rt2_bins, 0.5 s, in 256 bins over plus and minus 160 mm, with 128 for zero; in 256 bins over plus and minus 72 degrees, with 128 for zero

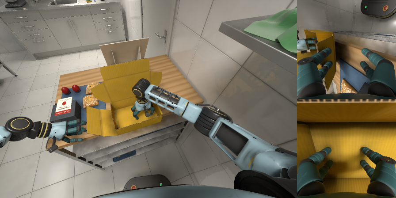R 483 -13 915, 0 0 -100, -23 97 0, 69, tips 19 -43 129, 19 43 129, -19 43 129, -19 -43 129. L 379 290 965, 16 -68 -71, -18 69 -70, 69, tips 19 43 130, 19 -42 129, -19 -44 129, -19 44 129. Base. Head -6 52. Camera 127 -5 1511, 61 -7 -79, -11 -99 0

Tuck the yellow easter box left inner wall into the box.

0 128 128 128 128 128 128 94 128 128 128 128 128 128 128 128 128 128 128 128 155 99 148 129 128 128 95 128 128 128 128 128 128 128 130 128 128 128 128 128 128 128 128 128
